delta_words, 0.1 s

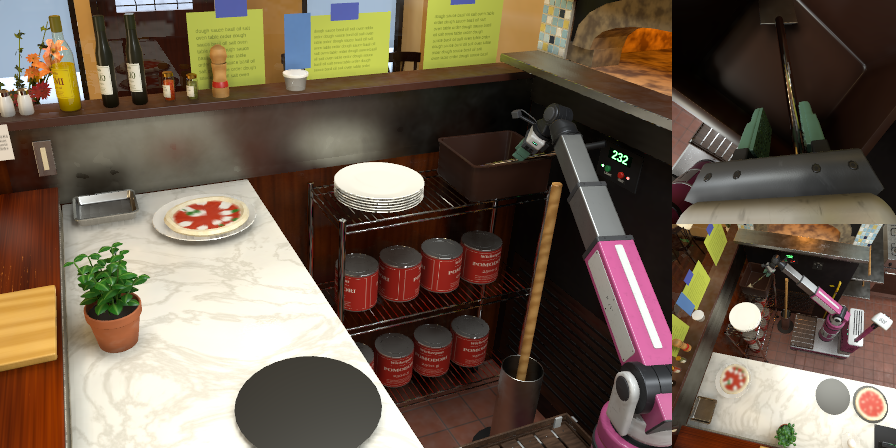R 631 798 2045, -43 82 38, 39 -21 90, 37. Camera 1989, 1 47 88, 100 -1 0

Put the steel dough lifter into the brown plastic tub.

R left 11 up 15 near 5 open 2
